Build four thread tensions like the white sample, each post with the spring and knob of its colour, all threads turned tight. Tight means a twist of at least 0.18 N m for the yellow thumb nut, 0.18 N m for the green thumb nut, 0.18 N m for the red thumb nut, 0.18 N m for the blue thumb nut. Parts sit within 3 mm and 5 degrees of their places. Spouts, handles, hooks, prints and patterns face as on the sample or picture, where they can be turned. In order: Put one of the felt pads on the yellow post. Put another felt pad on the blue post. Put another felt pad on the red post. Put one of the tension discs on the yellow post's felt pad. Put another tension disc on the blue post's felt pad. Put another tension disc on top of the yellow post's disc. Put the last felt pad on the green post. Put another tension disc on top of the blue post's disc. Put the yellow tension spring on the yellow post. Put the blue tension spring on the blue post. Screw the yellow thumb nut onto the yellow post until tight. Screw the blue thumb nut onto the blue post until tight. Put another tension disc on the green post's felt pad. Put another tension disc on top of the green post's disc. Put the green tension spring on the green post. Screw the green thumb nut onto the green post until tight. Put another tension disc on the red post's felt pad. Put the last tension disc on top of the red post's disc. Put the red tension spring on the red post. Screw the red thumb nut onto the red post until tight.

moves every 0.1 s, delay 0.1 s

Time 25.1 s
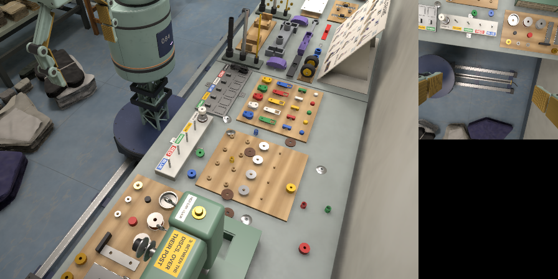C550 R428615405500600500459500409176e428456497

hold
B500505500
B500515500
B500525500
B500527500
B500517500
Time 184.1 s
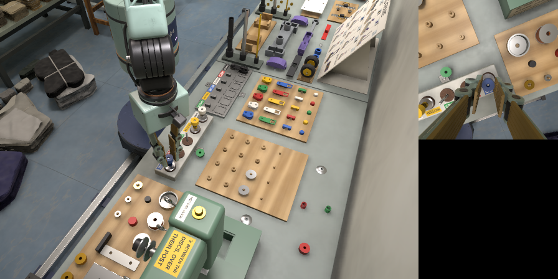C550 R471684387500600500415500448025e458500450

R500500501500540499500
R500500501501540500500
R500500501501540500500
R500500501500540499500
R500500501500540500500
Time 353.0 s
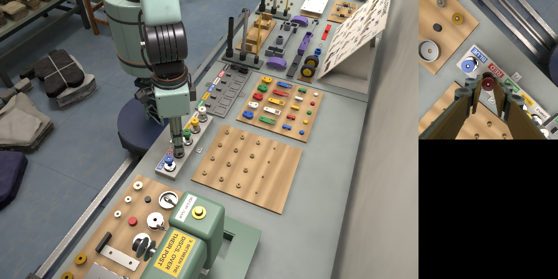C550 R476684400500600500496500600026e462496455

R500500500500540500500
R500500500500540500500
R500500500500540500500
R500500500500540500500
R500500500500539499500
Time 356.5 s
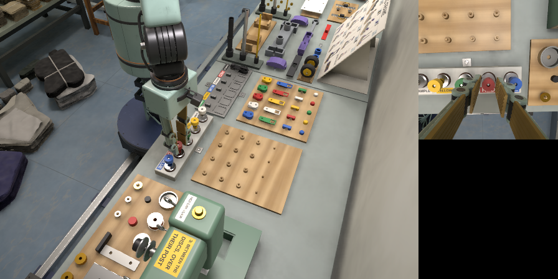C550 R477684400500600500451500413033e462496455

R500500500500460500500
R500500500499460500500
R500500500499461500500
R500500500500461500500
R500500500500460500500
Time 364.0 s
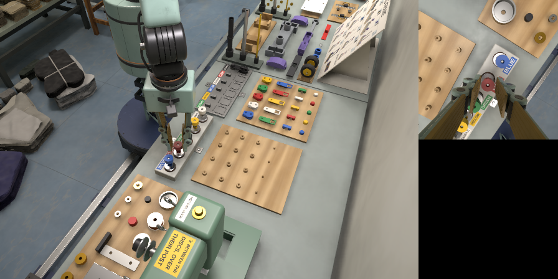C550 R476684400500600500401500487033e462496455

R500500500500459500500
R500500500500460500500
R500500500500460500500
R500500500500459500500
R500500500500459500500
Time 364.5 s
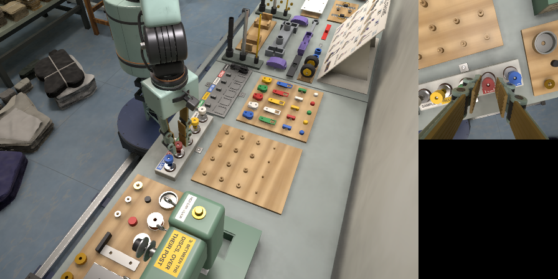C550 R476684400500600500432500426033e462496455

R500500500500459500500
R500500500500459500500
R500500500500459500500
R500500500500459500500
R500500500500460500500
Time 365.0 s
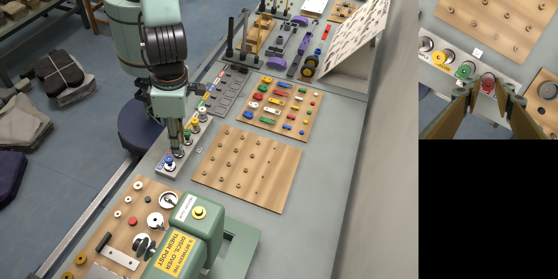C550 R476684400500600500504500400033e462496455

R500500500500460500500
R500500500500460500500
R500500500500459500500
R500500500500470500500
R500500500500487500500
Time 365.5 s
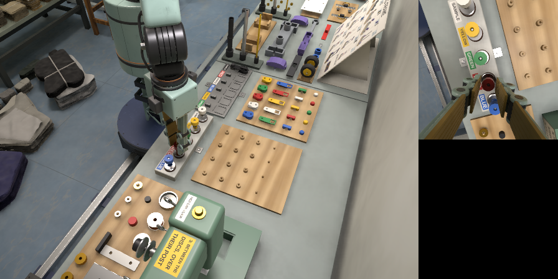C550 R476684400500600500574500432033e462496454

hold
hold
R500500500500518500485
R500500500500535500500
R500500500500541500500
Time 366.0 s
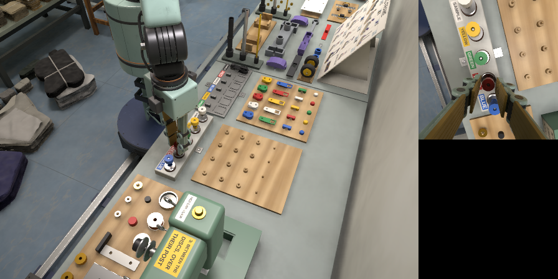C550 R477684400500600500556500417029e462496454

R500500500500541500500
R500500500500541500500
R500500500500541500500
R500500500500541500500
R500500500500539500500
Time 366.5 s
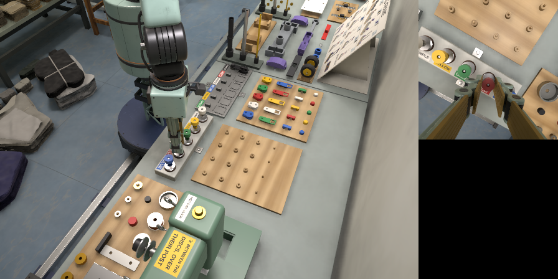C550 R476684400500600500489500401026e462496454

R500500500500530500500
R500500500500520500500
R500500500500514500500
R500500500500513500500
R500500500500513500500
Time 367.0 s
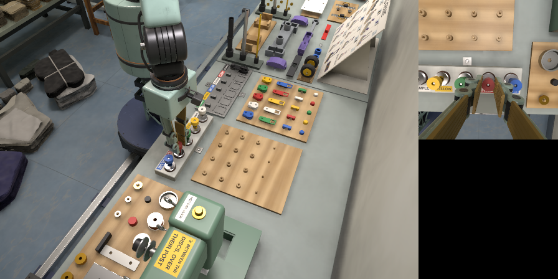C550 R476684400500600500447500415026e462496454

R500500500500513500500
R500500500500513500500
R500500500500514500500
R500500500500522500500
R500500500500533500500
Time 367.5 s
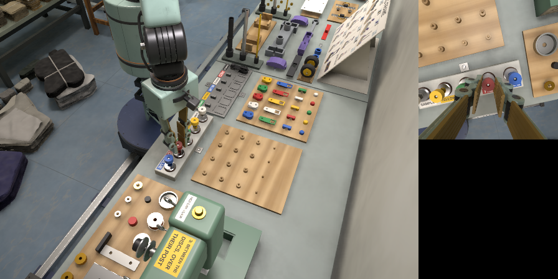C550 R476684400500600500426500433026e462496454

R500500500500537500500
R500500500500529500500
R500500500500519500500
R500500500500514500500
R500500500500513500500
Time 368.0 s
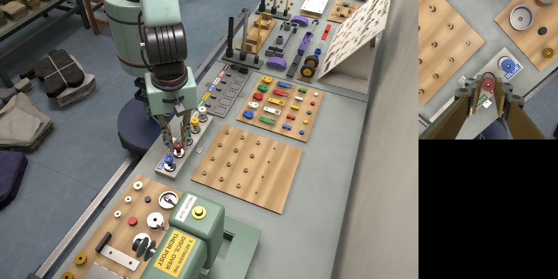C550 R476684400500600500402500479026e462496454

R500500500500513500500
R500500500500513500500
R500500500500513500500
R500500500500514500500
R500500500500523500500
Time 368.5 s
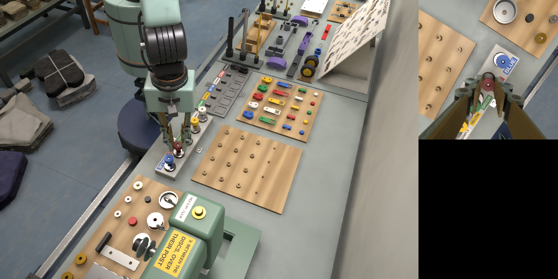C550 R476684400500600500400500504026e462496455

R500500500500534500500
R500500500500539500500
R500500500500540500500
R500500500500540500500
R500500500500541500500
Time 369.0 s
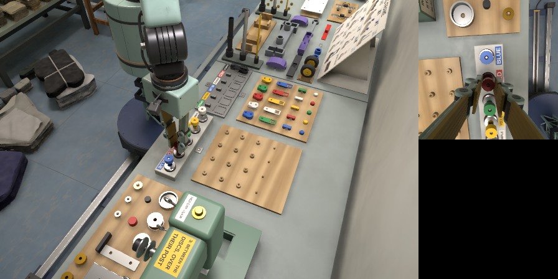C550 R476685400500600500424500565026e462496455

R500500500500541500500
R500499500500541500500
R500499500500541500500
R500499500500541500500
R500499500500540500500
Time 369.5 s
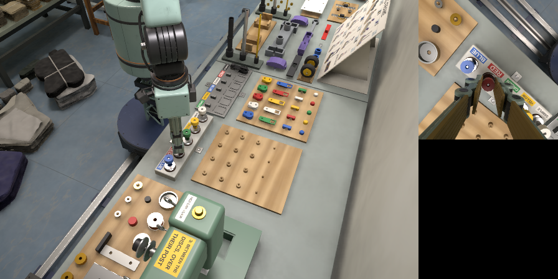C550 R476685400500600500499500600026e462496455

R500499500500540500500
R500500500500500500500
hold
R500500500500490500504
hold
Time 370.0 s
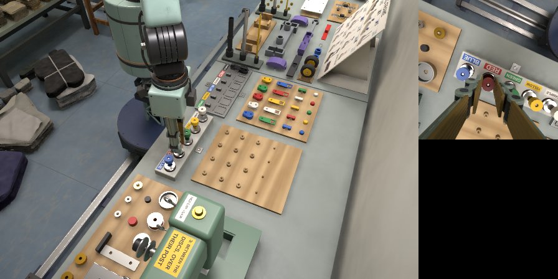C550 R476684400500600500515500599025e462496455

hold
R500500500500500500500
R500500500500506500500
R500500500500512500500
R500500500500509500500
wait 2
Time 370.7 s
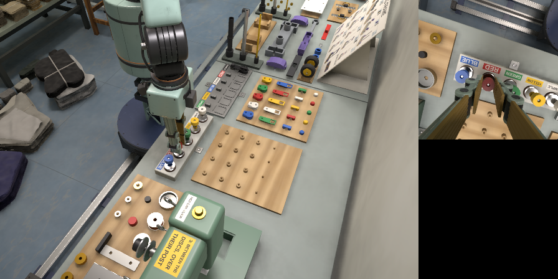C550 R477685400500600500525500597024e462496455

R500499500500517500500
R500498501500534500504
R500500500500500500500
hold
hold
